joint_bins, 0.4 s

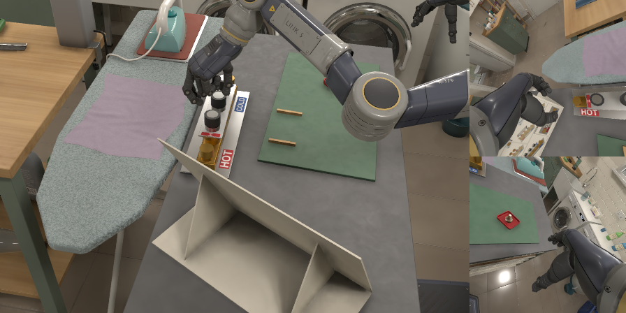R joints 47 68 -71 118 45 -97 55, 467 -159 200, 0 0 -100, 100 0 0, 96, tips 15 -12 123, 21 106 124, 4 106 125, -13 107 122, -28 104 102. L joints 55 88 -67 55 49 -93 59, 574 536 247, -5 -12 -99, -39 -91 13, 44, tips 15 -17 125, 24 -76 125, 7 -76 125, -10 -40 66, -22 -39 60. Torso joints 658. Base. Camera -121 1122 893, 54 -51 -67, -67 -74 3

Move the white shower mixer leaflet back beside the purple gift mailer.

128 129 129 128 129 128 128 255 128 128 128 128 128 128 128 128 128 128 128 128 128 128 128 157 146 139 107 140 109 118 116 128 128 128 128 128 128 128 128 128 128 128 128 128 128 128 127 128 128 128
